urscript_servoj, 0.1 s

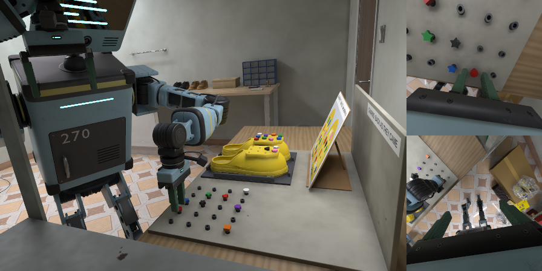R joints 139 26 -72 95 -63 114 -101, 419 -107 407, 0 0 -100, 0 -100 0, 110. L joints 98 29 -84 101 -105 89 -80, 483 103 43, 1 -2 -100, 49 -87 2, 32. Torso joints 426. Base. Camera 1091 -239 440, -77 58 -28, 62 78 -10
servoj([2.4222, 0.4488, -1.2605, 1.6617, -1.1077, 1.9956, -1.7661]) # right
rq_move(0) # right
servoj([1.7155, 0.5081, -1.4736, 1.7547, -1.8254, 1.5517, -1.3966]) # left
rq_move(180) # left
set_torso([0.426])
set_base([0.000, 0.000, 0.0000])

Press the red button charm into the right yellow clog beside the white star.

servoj([1.7079, 0.5045, -1.4792, 1.7490, -1.8345, 1.5426, -1.3975]) # left
